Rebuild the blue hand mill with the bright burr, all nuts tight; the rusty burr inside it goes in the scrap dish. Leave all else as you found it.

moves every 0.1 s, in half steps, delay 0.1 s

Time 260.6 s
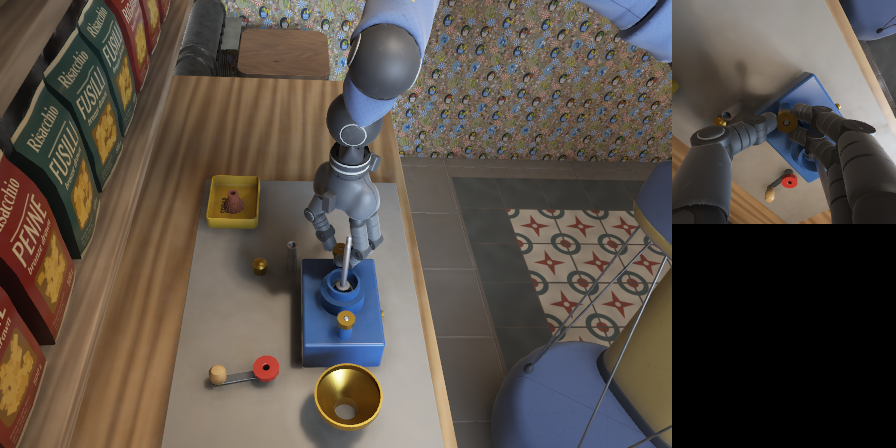C546 R513678409500600500573500432014t500481675i515519677m485516676e548562506

R506496499500494500500t500499500i500501500m500501500e500498498
R504496499500452500500t500498500i500503500m500502500e503490494
R504496499500426500500i500503499m500503499
R502498498500418500500
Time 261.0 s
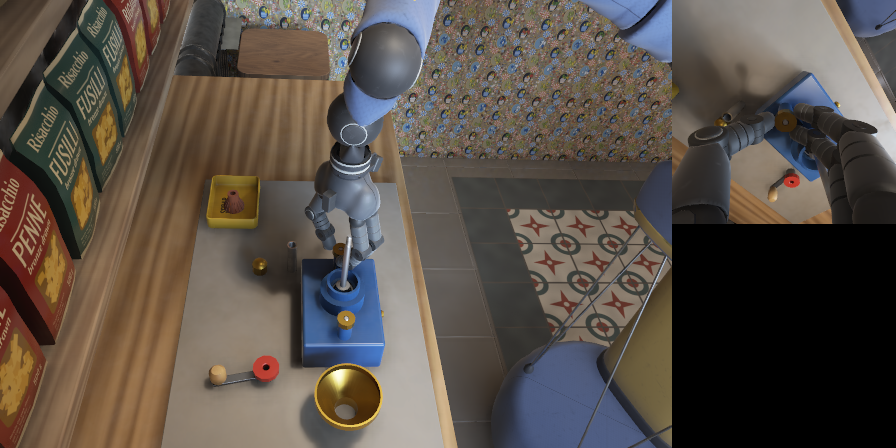C546 R513678409500600500580500441020t500477676i515522677m485518677e548562506

R500498498502418500500t500505499i500496500m500497500e503484488
R500498496502418500500t500521491i500483495m500484495
R502496496500436500500t500535482i500472489m500472489
R504496499500468500500t500537478i500470486m500469485
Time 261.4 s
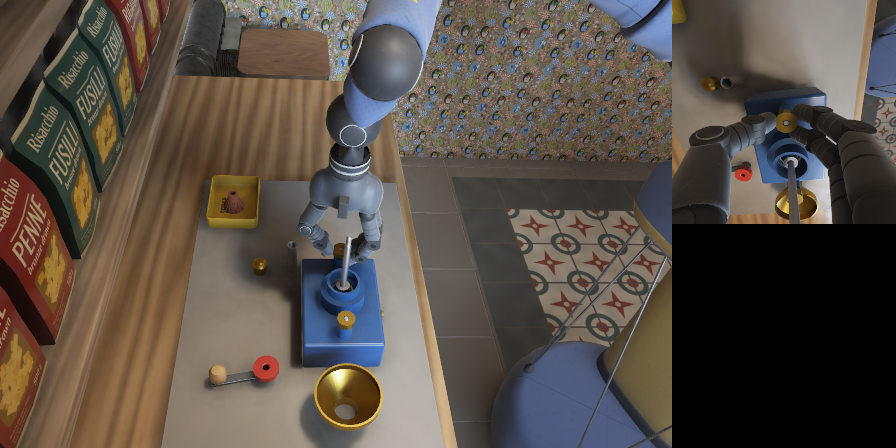C546 R513678408500600501600500495015t500480675i515519677m485517676e549559504

Rt500536480i500471487m500473487
Rt500533482i500473488m500476489
hold
R504496500500518502500t500531484i500475489m500478490
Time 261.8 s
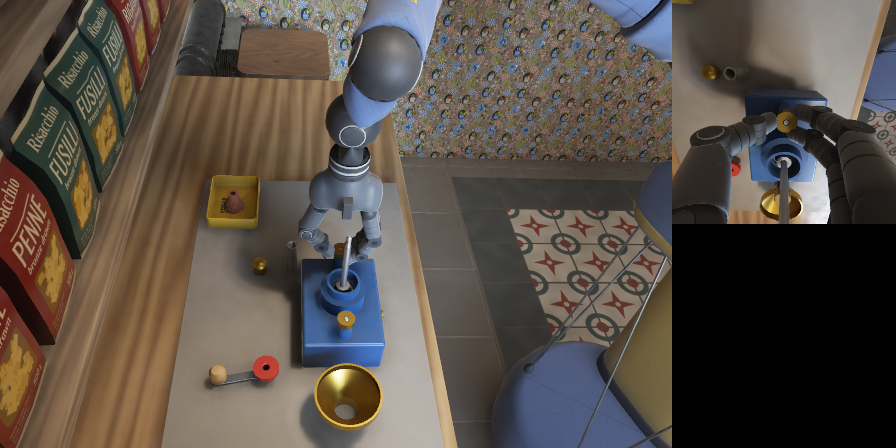C546 R513678408500600500600500503013t500481675i515519677m485515676e549558504

R504496502500550502500e497510506
R504494502500574500500t500530485i500476490
R504496502500582500500
R504496502500582500500t500529485i500477490m500479491
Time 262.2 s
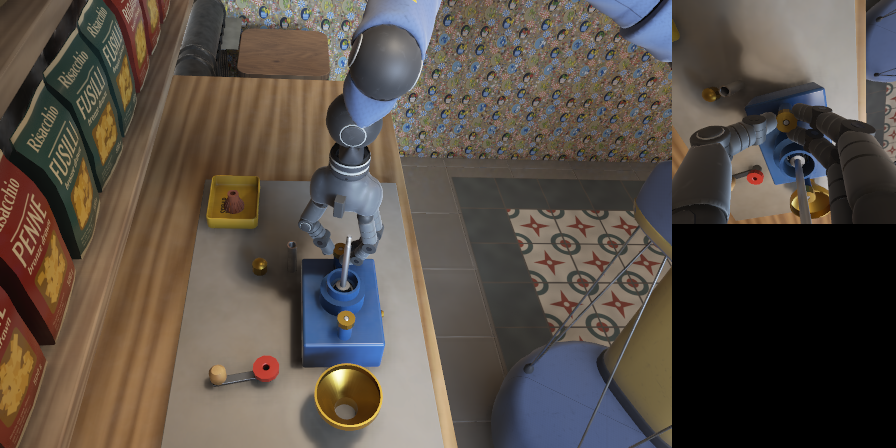C546 R513678408500600500592500461013t500481675i515519677m485515676e549561506

R506494501500584500500e493522507
R506496501500566500500t500515494i500488496m500489496
R506496501500534500500t500501500i500499500m500499500
R504496499500496500500t500499500i500501500m500501500
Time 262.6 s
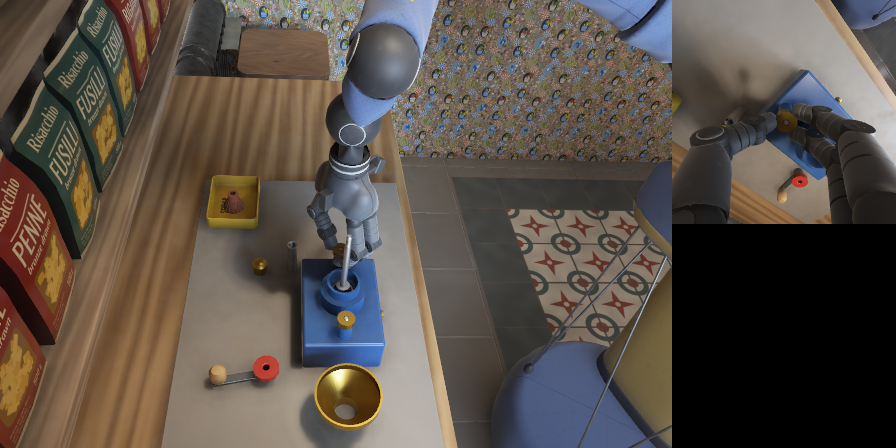C546 R513678409500600500567500426015t500479675i515519677m485516677e548564507

R504496499500460500500t500498500i500503500m500502500e503490494
R504496499500436500500m500502499
R504496499502428502500i500502500
R502498498502428502500t500513495i500490497m500490497
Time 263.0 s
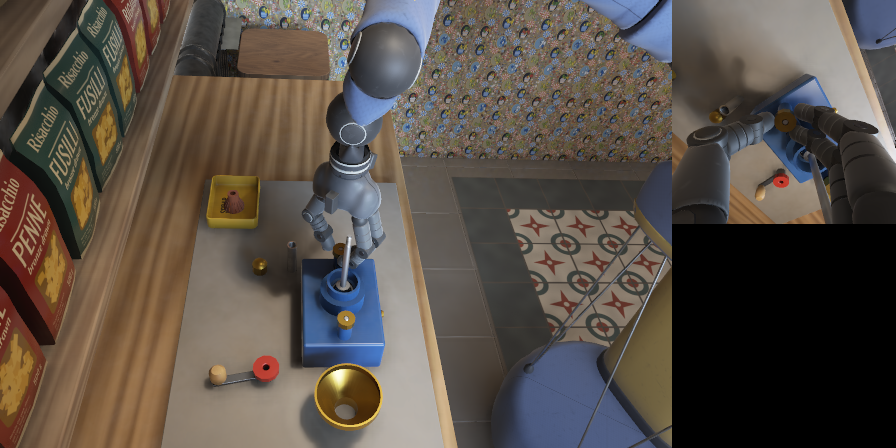C546 R513678409500600500587500451021t500477676i515522677m485518677e549561506

R500498496500428500500t500529487i500477492m500478492e503488492
R502496498500444500500t500539478i500469486m500469486
R502496500500472500500
R502496500500514500500t500536479
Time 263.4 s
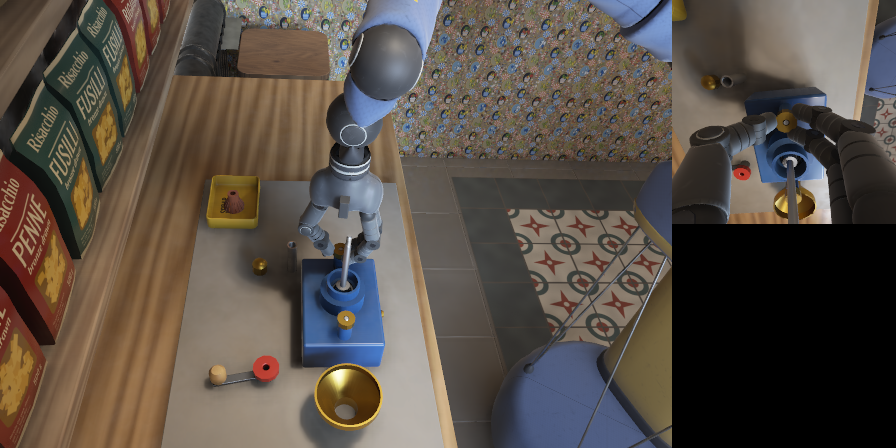C546 R513678408500600500600500493013t500481675i515518676m485515676e550558505

R504496502500562500500t500534481i500472488m500473488
R504496502500592500500t500532483i500474489m500475489e493522509
R504496502500600500500t500527486i500479491m500479491
R506496501500590502500t500517493i500486495m500487495
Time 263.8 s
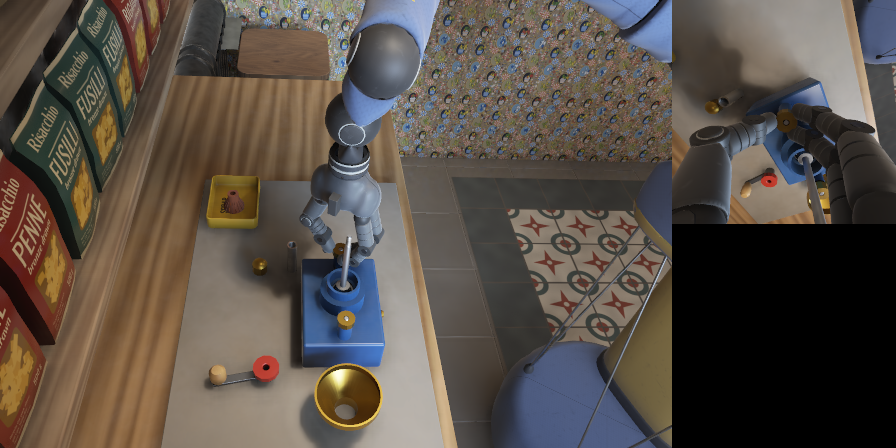C546 R513678409500600500587500450013t500481675i515518677m485515676e549561506

R506496501500554500500t500504499i500496499m500497499
R504496499502506500500t500499500i500501500m500501500
R504498499502454500500t500499500i500502500m500502500e501488490
R502498498502416500500t500498499i500502499m500502499
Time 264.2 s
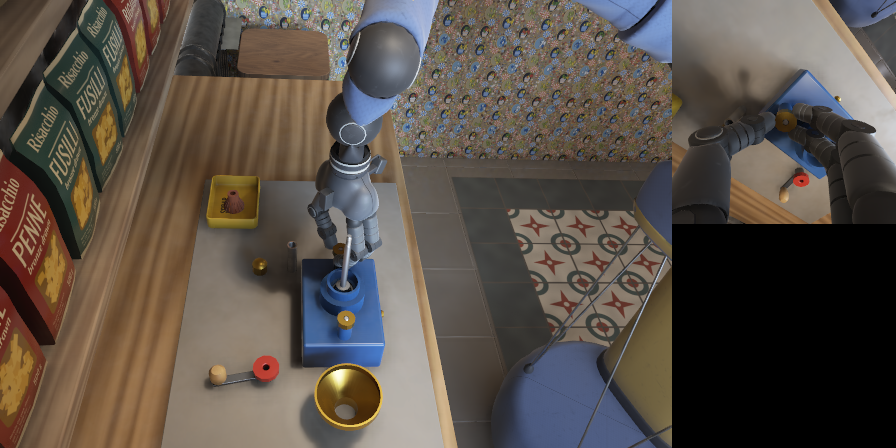C546 R513678409500600500571500429018t500478676i515520677m485516677e548564507

R502496498500398500500i500502500
R502498498500396500500e505482491
R502496496500398500500
R502496496500398502500t500497502i500502502m500504502e508478487
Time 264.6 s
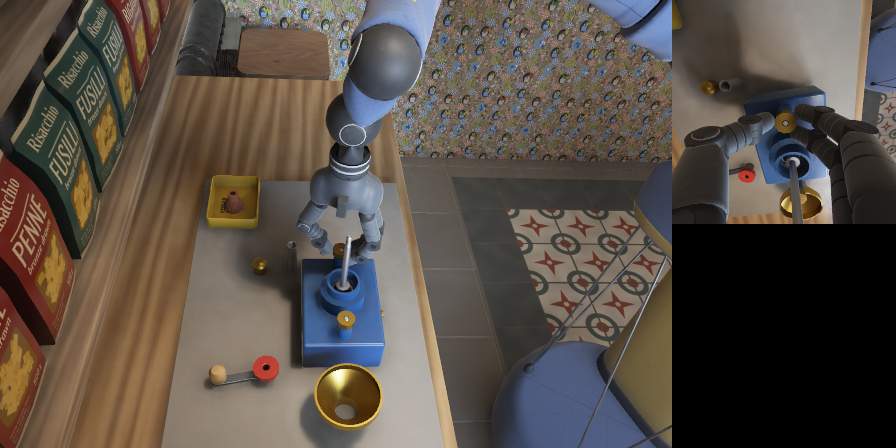C546 R513678408500600500600500493021t500476675i515522677m485519676e549559505

R502498496500398502500t500505502i500498501
R502496498500398500500t500507502i500496501
R504496499500416500500t500504500i500495500e505480489
R504498497500454500500t500505498i500495498m500496499
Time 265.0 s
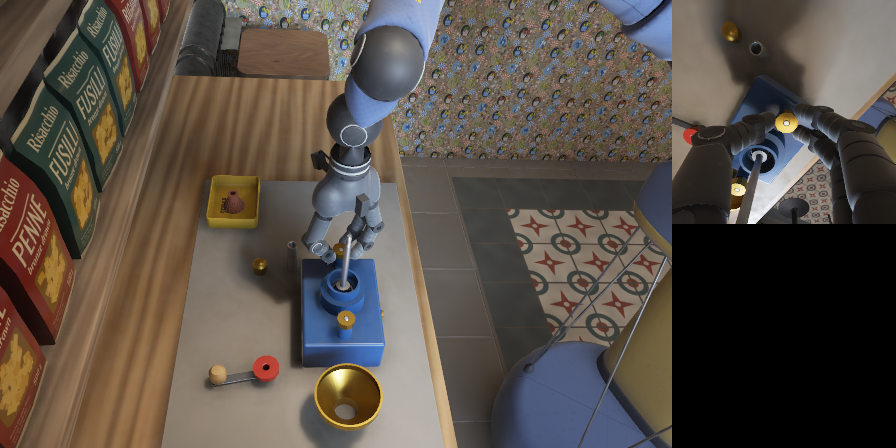C546 R513678408500600500579500561020t500479677i515521679m485522678e551555503

Rt500521490i500483493m500483494
Rt500536480i500473487m500472488
Rt500540475i500468484m500470485
R504494500500518500500t500540476i500468484m500470486
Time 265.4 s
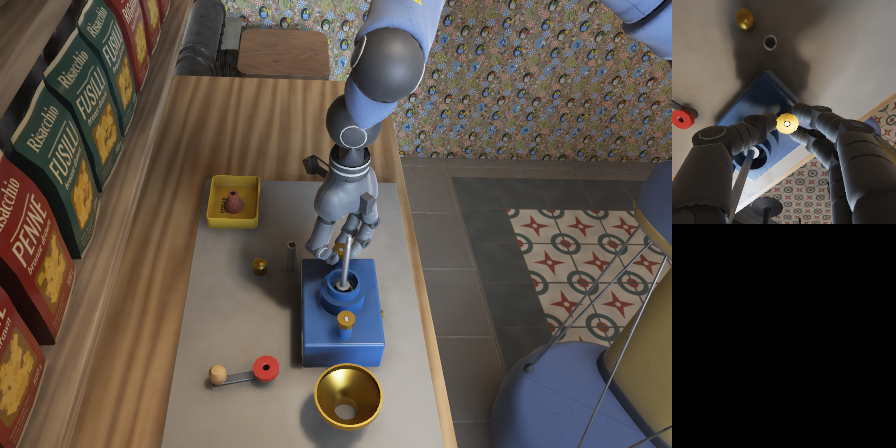C546 R513679408500600500571500570014t500482676i515519677m485518677e552552502

R502494500500552502500
R502494500500580502500
R502494502500588500500
R504494500500584500500e493520507
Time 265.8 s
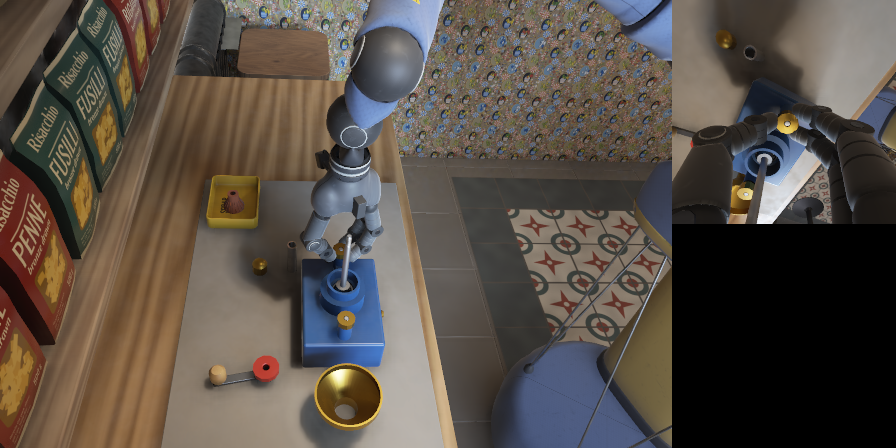C546 R512679408500600500593500538014t500482675i515519677m485518677e551555503

R504494500500572500500
R504494500500560500500
R504494500500552500500
R504494499500546502500
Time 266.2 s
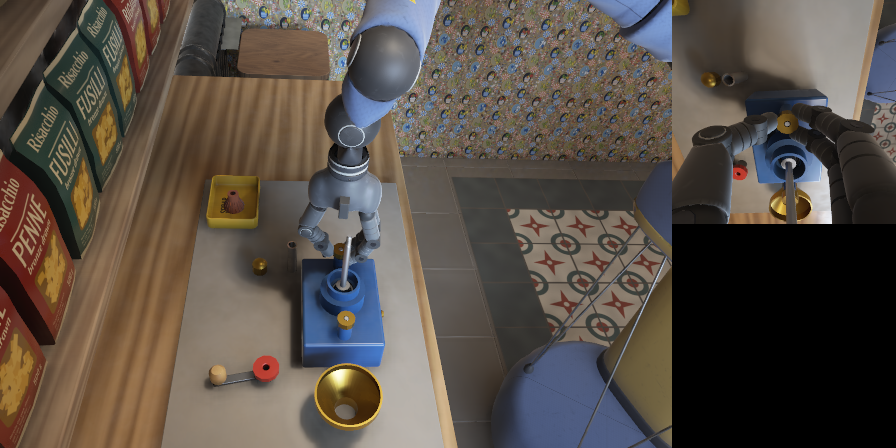C546 R512679409500600500600500490014t500482675i515518677m485518677e549559505

R504494499500542502500
R504494499500540500500e498506502
R504494499500540500500
R504494497500540500500
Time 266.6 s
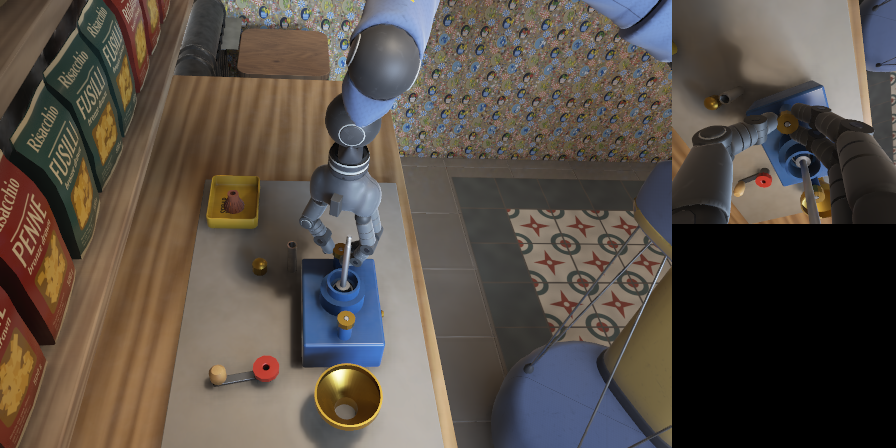C546 R512679409500600500592500462014t500482675i515518677m485518677e549561506

R504494497500540500500
R504494497500532500500
R504494497500518502500
hold
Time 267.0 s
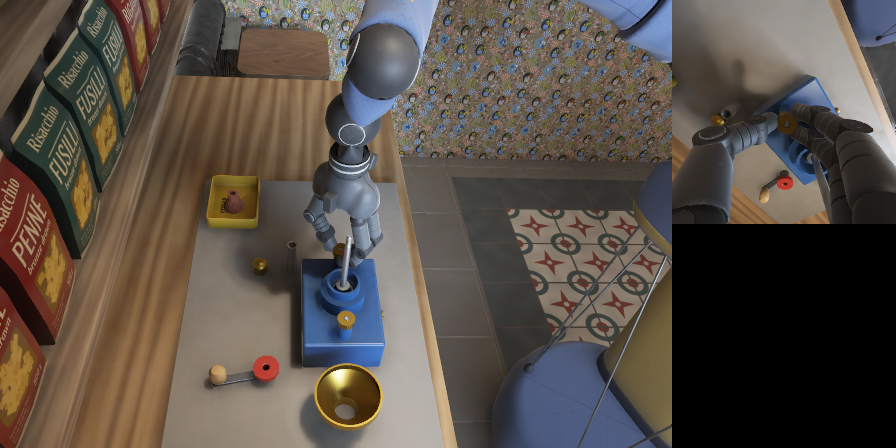C546 R513679409500600500581500441013t500482675i515517677m485518677e548562506

hold
R503494494500518500500
R503492494500530500500
R503492494500524500500
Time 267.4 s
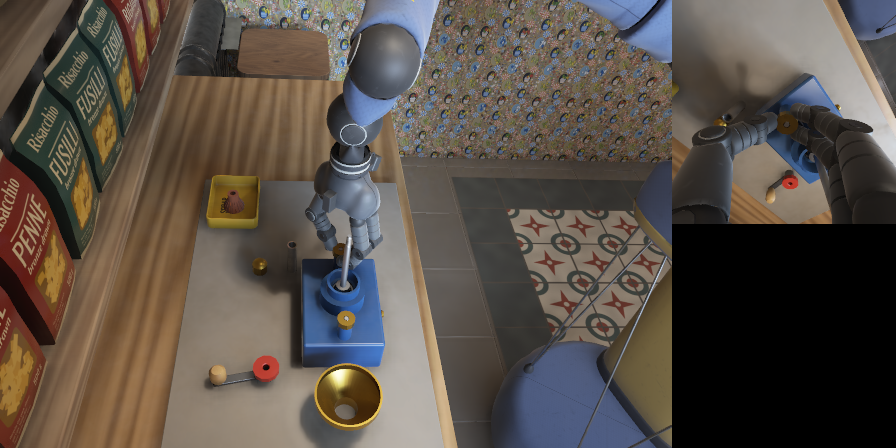C546 R513679409500600500576500434013t500482675i515517677m485518677e548563507

hold
Ri500471486m500469485
hold
R502496498500500500500
hold
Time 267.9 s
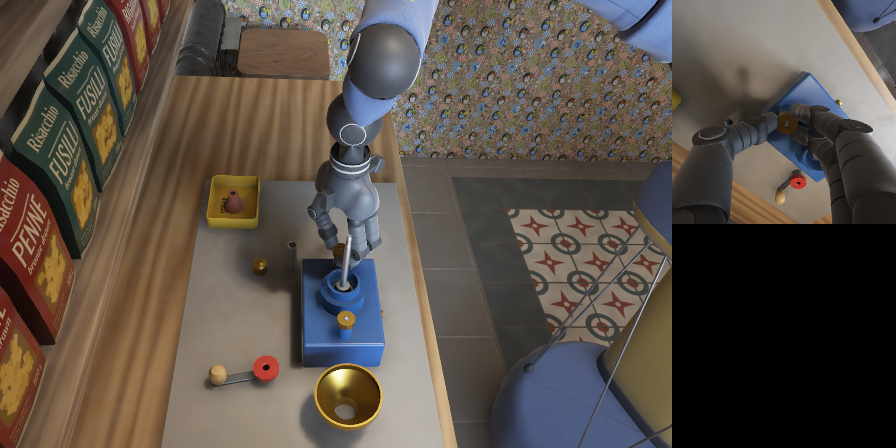C546 R513679409500600500571500430013t500482675i515516677m485518677e548564507

hold
hold
R502498498500500500500
hold
hold
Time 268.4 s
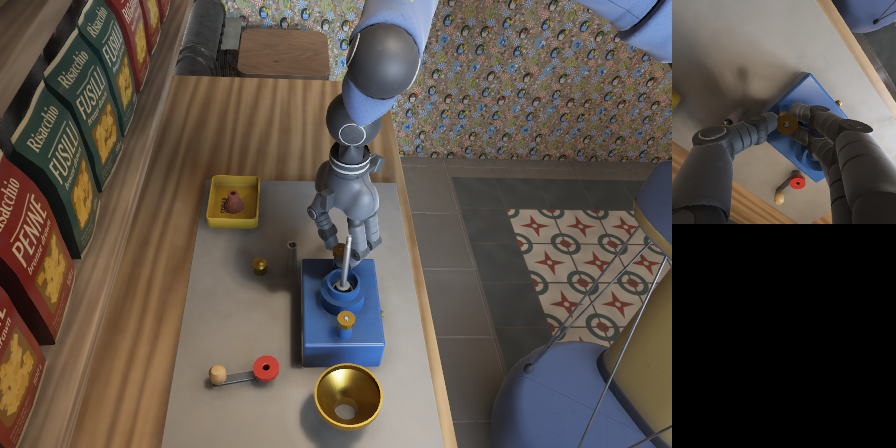C546 R513679409500600500572500431013t500482675i515517677m485519677e548564507

hold
R502498498500500500500
hold
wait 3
R502494496500504502500t500523489i500483493m500481492e501494494
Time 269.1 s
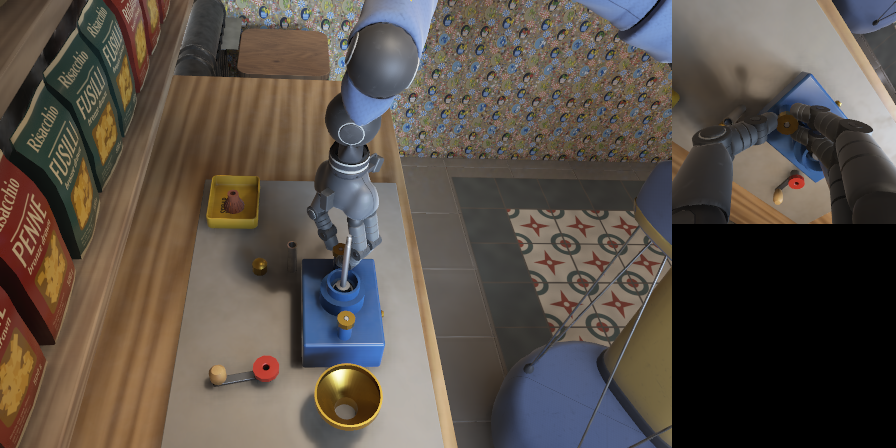C546 R513679409501600500573499431013t500482675i515517677m485519677e548564507

R503492494502506502500t500502499i500498499m500498499e503484490
R501492494t500499500i500501500m500501500e503482488
R501488494t500498500i500502500m500502500e505480491
R500472496t500498500i500503500m500503500e508478497
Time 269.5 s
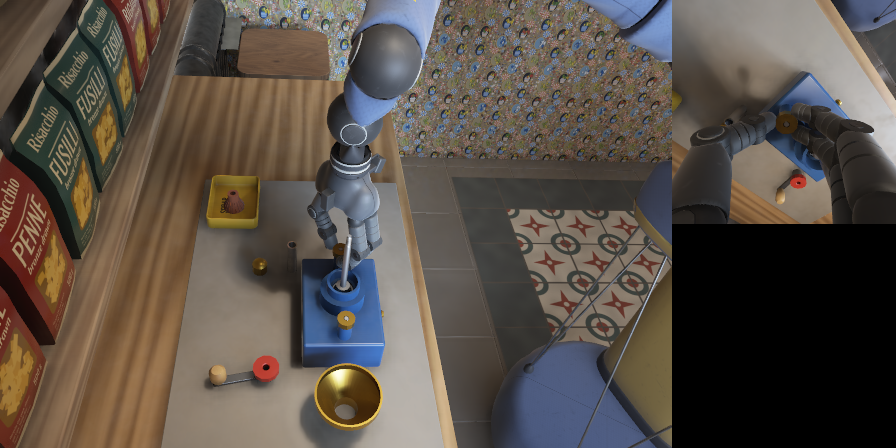C546 R513678409500600501571500430018t500479676i515519678m485521678e549561506

R498456498500496500500t500501499i500499499m500500499e510476501
R485454506500472500500t500503499i500497499m500499500e512476503
R470464516500444500500t500501500i500499500e512472499
R457484523500426500500t500499501i500501501m500500501e513468492
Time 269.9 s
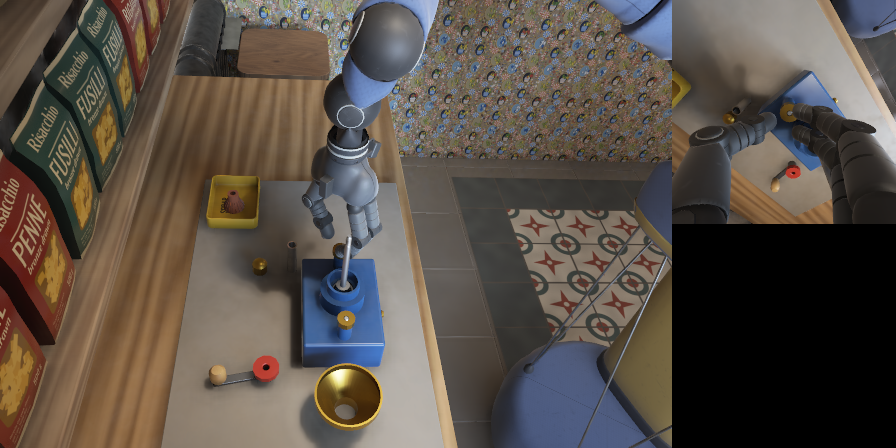C546 R509670410500600500583500445018t500480675i515519677m485521677e552554506

R451500524502416500500t500498501i500502501
R451514524502412502500t500498501
R453520524500410502500e497500490
R457530523500408502500i500501500e496500485
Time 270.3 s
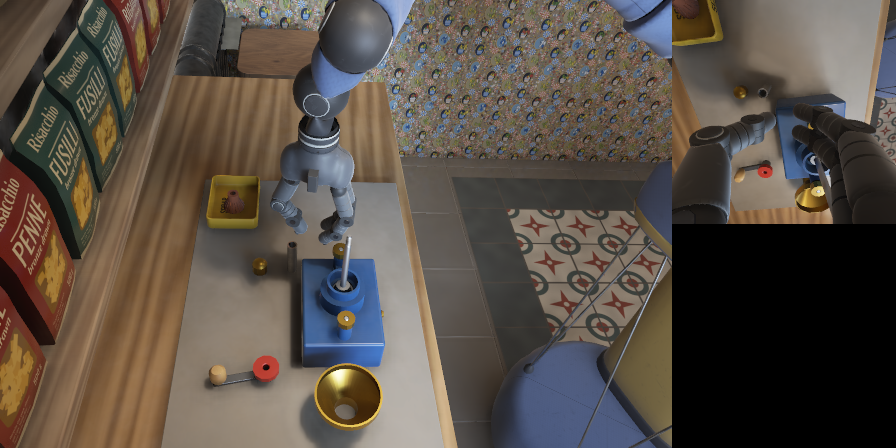C546 R499673416500600500600500504021t500478677i515521678m485522678e553550503

R461540521500406502500e492504481
R472544515500420502500e485524490
R485540508500440502500e479548505
R494526503500466502500e480550512
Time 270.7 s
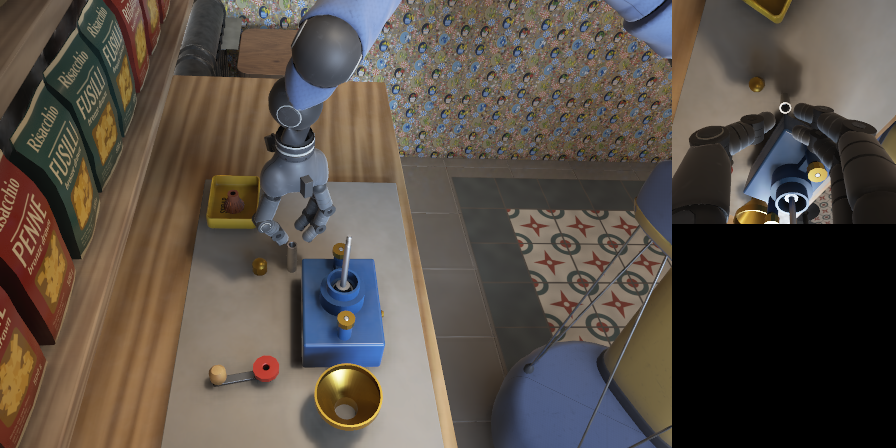C546 R492682419500600500582500557021t500477677i515521678m485522678e551554502

R500510502500486502500e489530509
Re494512499
hold
hold
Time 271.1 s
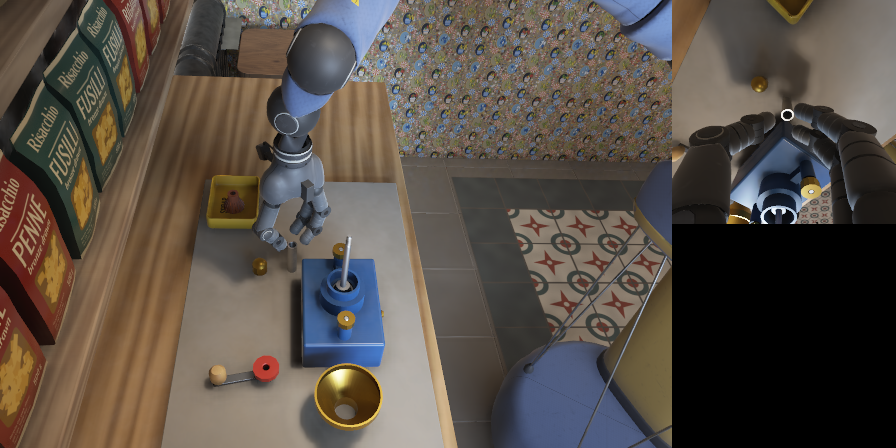C546 R492683419500600500578500562021t500477677i515521678m485522678e550557503

hold
R502514500e488530503
R502528500e481552508
R502540500e481552506
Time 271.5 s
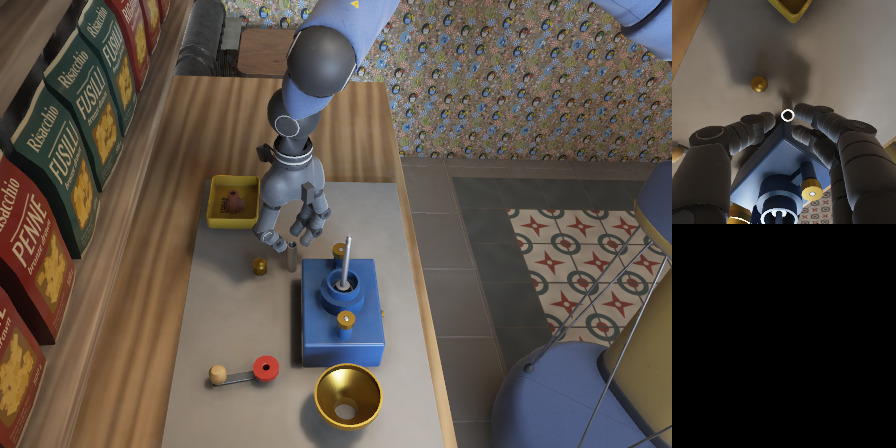C546 R492686419500600500578500562021t500477677i515521678m485522678e548561504

R502540500500500500500e486536498
R504534499e487528490
R504528499t500504500i500496500m500496500e489526493
R502518498t500505500i500495500m500495500e490528499
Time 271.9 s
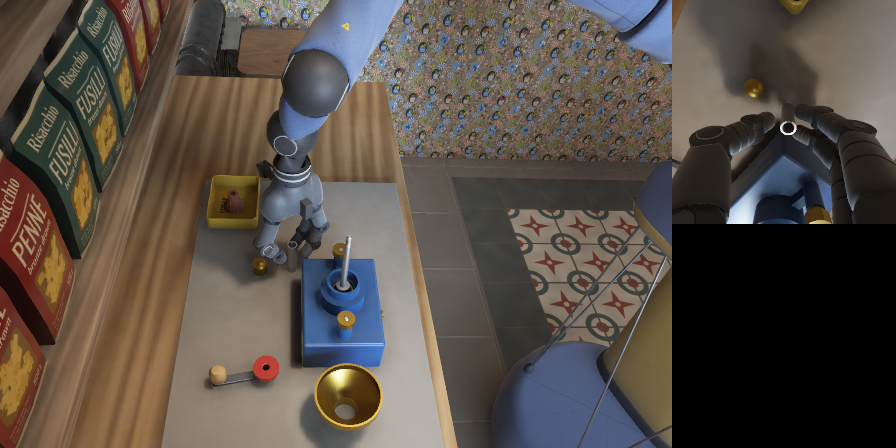C546 R492694419500600500578500562021t500478677i515521678m485521678e547566504

R502512500t500505500i500495500m500495500e491530505
R502504500t500505500i500495500m500495500
Rt500505500i500495500m500495500
Rt500505500i500495500m500495500
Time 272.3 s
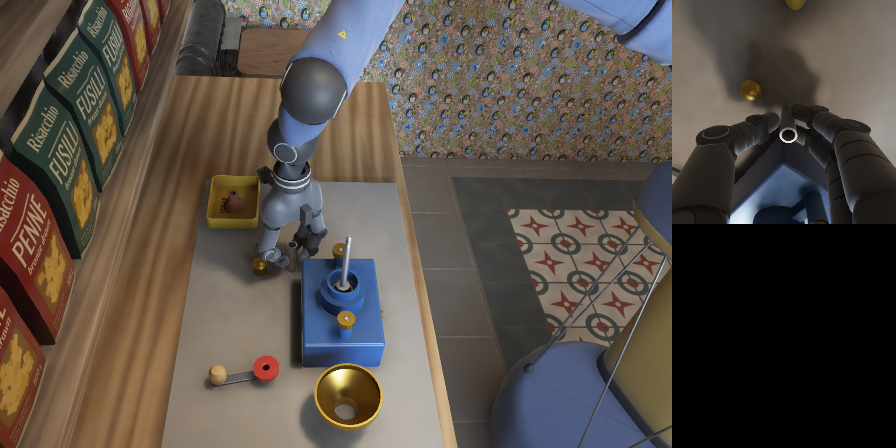C546 R491696419500600500578500562009t500484677i515515678m485515678e545570505

Rt500501500i500499500m500499500
Rt500505497i500497498m500497498
Rt500509496i500493497m500493497
R502494498t500512495i500491496m500491496
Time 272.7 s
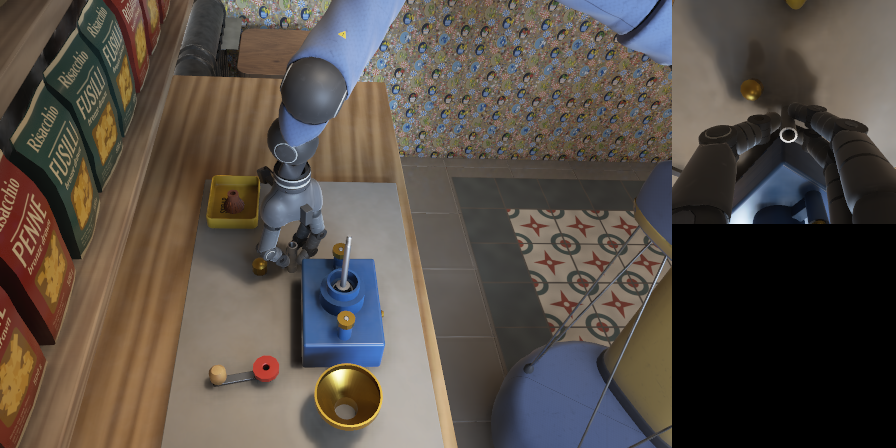C546 R491696419500600500578500562005t500486676i515514678m485514678e545570505

R502474498
R502450498i500491497m500491497
R504428499
R504414499500504500500
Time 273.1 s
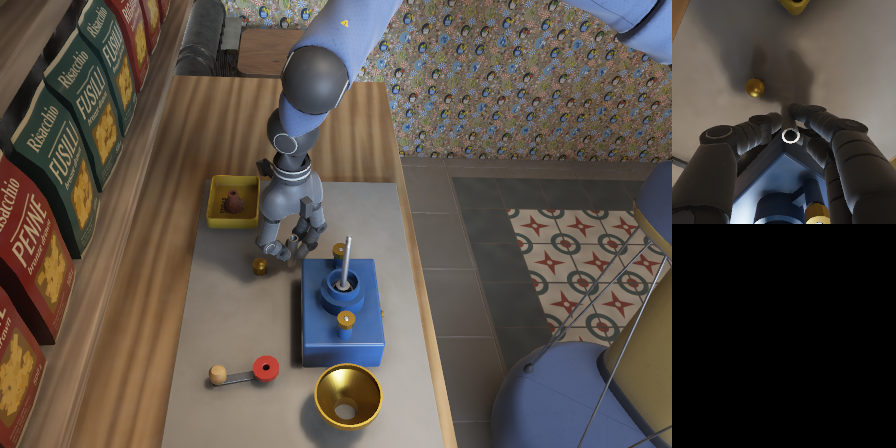C546 R491690419500600500578500562003t500487676i515513678m485513678e546567506

R504406497500518500500
R507402491502536500500e513462494
R516402482502556498500e512462485
R524402469500572498500e519442476
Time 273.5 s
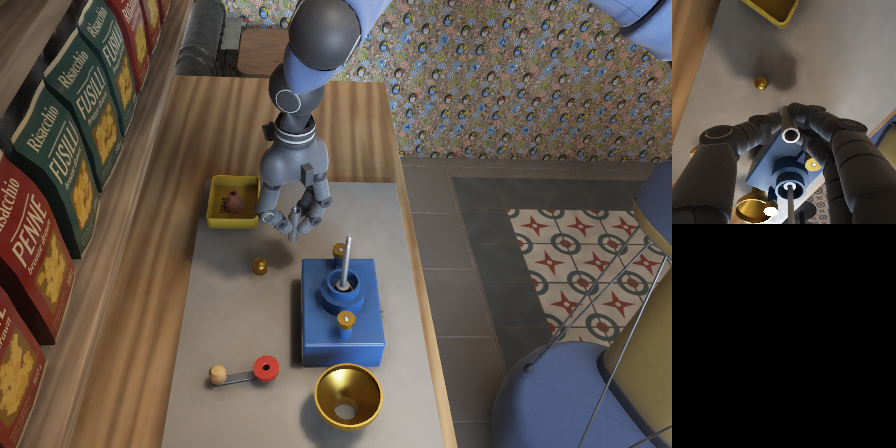C546 R493669417500600500591500542003t500487676i515513678m485513678e550557506

R533406462500580500500e520444472
R538408456502584500500e514458471
R542416451500586500500e506476470
R543422447500584500500e509466463
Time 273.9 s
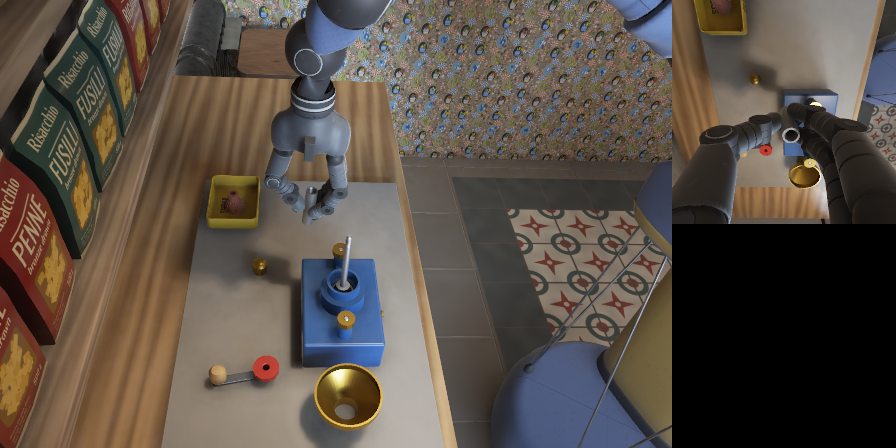C546 R499652410499600500600501491003t500487676i515513678m485513678e554548503

R548430441500582498500e526434449
R552432436500580498500e542410435
R552446438500568500500e533432444
R545466445500552500500e520462456
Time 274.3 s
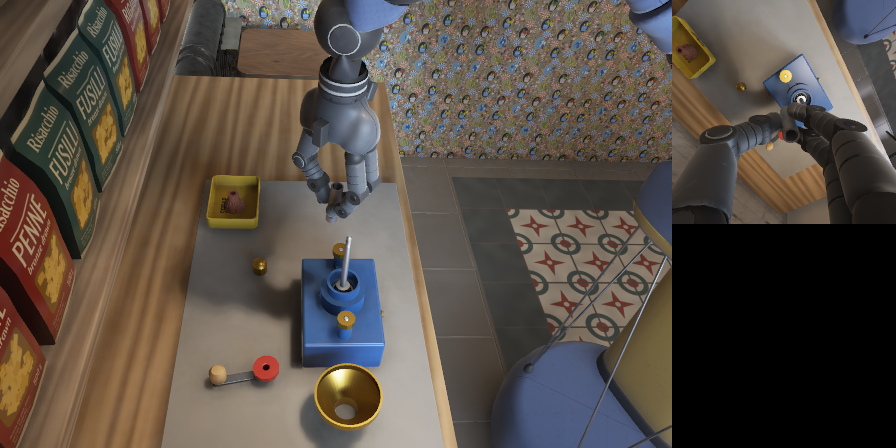C546 R508638398500600501578501437003t500487676i515513678m485513678e560535493

R528494467500534500500e508484471
R514514484500518500500e502496482
R507514495500508500500e497504494
Re496504500
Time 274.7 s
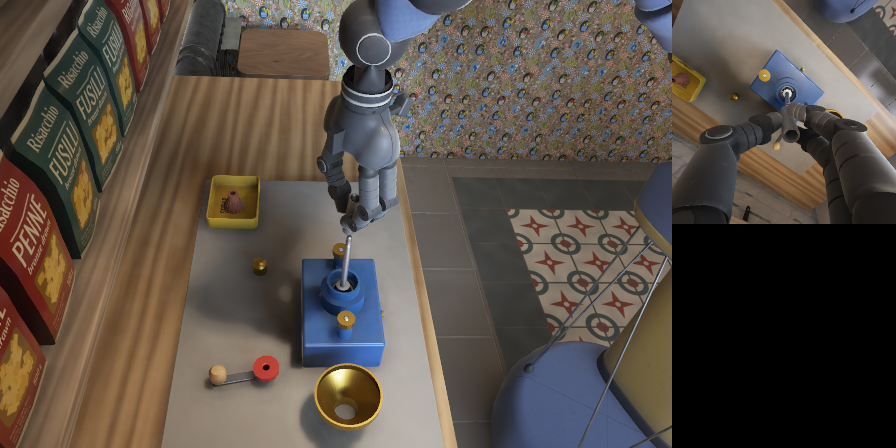C546 R513638392499600502562502422003t500487676i515513678m485513678e563529487

hold
R504496499
hold
hold
R502498498
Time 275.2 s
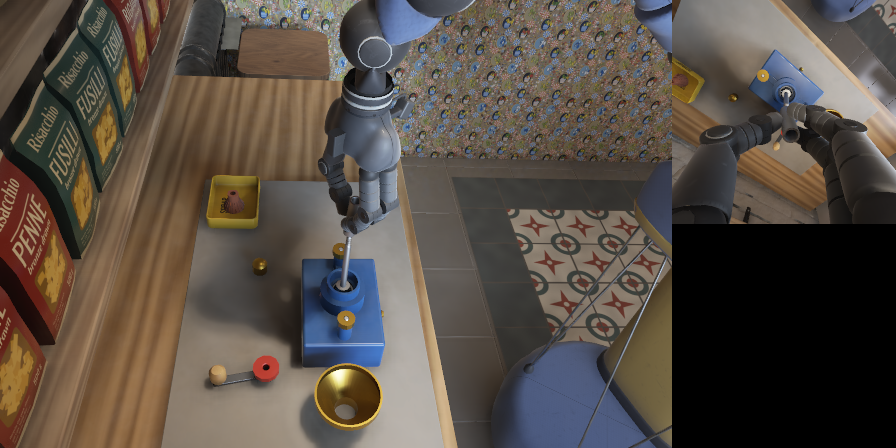C546 R514638392499600501562501422003t500487676i515513678m485513678e563529487

hold
R502498498
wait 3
R504496500496500498500
R502498502491500493500
R499500506489500493500
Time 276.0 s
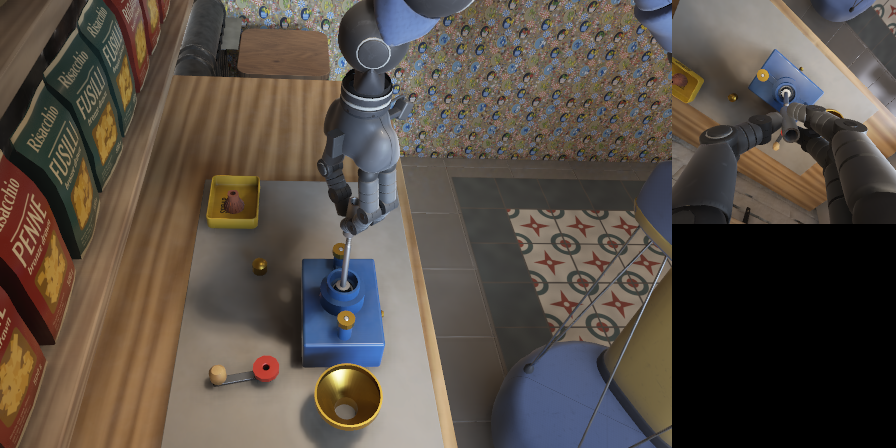C546 R514639391500600500562500422003t500487676i515513678m485513678e563529487

R500504504493500495500
R504506499
R504506497
R504504497
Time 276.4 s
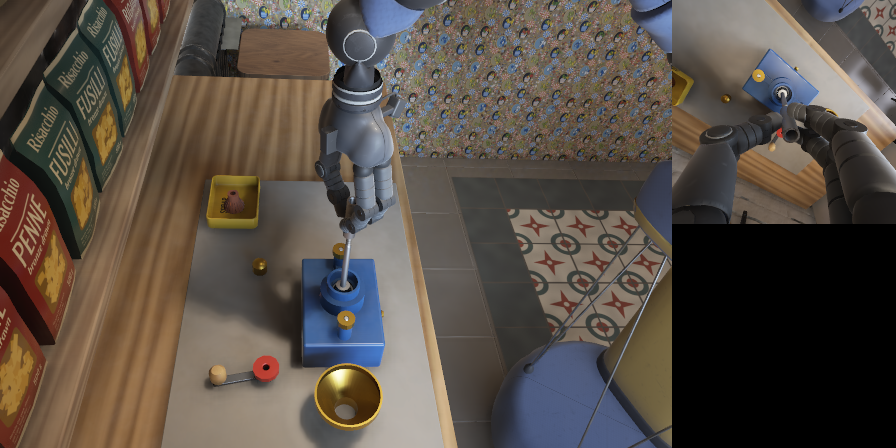C546 R513640392504600495562494422003t500487676i515513678m485513678e561532492

R502504500
R502502500
R502500500
hold
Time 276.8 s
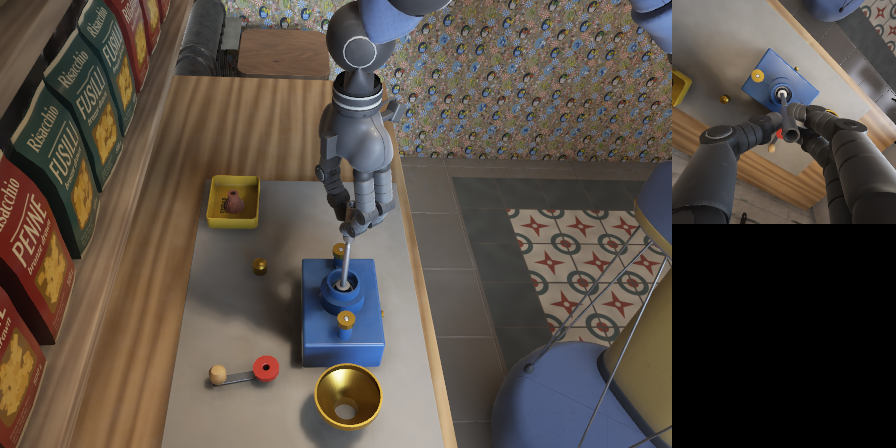C546 R513641392504600495562494422003t500487676i515513678m485513678e561533492

hold
R504510499
R504524499
R502536500e486520498
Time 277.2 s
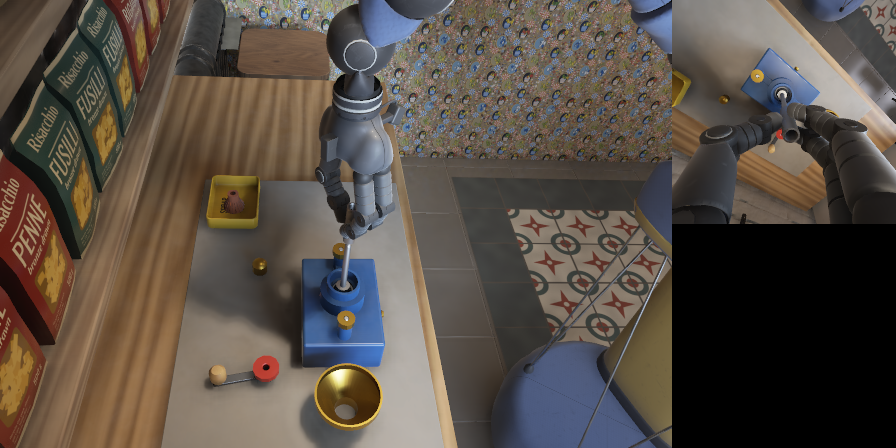C546 R513644392504600495562494422003t500487676i515513678m485513678e560535492

R502542498e486522498
R504550499e482528498
R504556499e480534500
R502558498
